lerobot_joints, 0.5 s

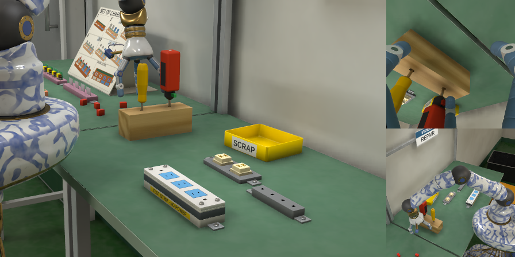R joints -14 50 0 78 -12 62 36, 573 74 102, -12 -23 -97, 96 -27 -5, 120, tips 0 -68 147, 59 34 147, -60 34 147. Torso joints 589. Base. Camera -674 -938 467, 80 53 -28, 56 -83 3
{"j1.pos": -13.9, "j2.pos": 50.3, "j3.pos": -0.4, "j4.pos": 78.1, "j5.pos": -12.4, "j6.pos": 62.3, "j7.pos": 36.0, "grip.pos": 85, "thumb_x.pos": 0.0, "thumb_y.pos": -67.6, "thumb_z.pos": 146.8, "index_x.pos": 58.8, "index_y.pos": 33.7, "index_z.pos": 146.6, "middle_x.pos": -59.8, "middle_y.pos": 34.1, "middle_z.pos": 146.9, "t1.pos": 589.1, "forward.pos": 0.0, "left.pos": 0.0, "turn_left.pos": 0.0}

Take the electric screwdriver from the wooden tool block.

{"j1.pos": -14.9, "j2.pos": 44.9, "j3.pos": 0.0, "j4.pos": 71.5, "j5.pos": -11.5, "j6.pos": 74.1, "j7.pos": 34.5, "grip.pos": 58, "thumb_x.pos": 0.0, "thumb_y.pos": -54.7, "thumb_z.pos": 146.8, "index_x.pos": 37.9, "index_y.pos": 22.2, "index_z.pos": 146.5, "middle_x.pos": -40.5, "middle_y.pos": 23.2, "middle_z.pos": 146.8, "t1.pos": 589.1, "forward.pos": 0.1, "left.pos": 0.1, "turn_left.pos": 0.0}
